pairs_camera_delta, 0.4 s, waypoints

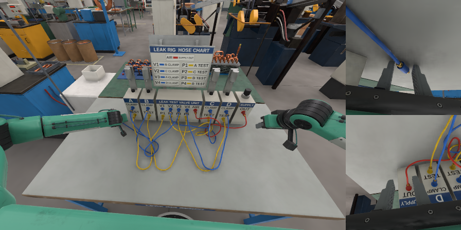R 410 51 576, 3 25 97, -100 -4 4, 34. L -351 40 838, -26 11 96, -92 29 -28, 34. Base. Camera 1460, 0 -70 -71

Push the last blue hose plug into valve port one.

R: position x=+0 y=+0 z=+0 | L: position x=+1 y=+0 z=+0 rotation rx=+0.0 ry=+0.1 rz=+0.0 grip=-31
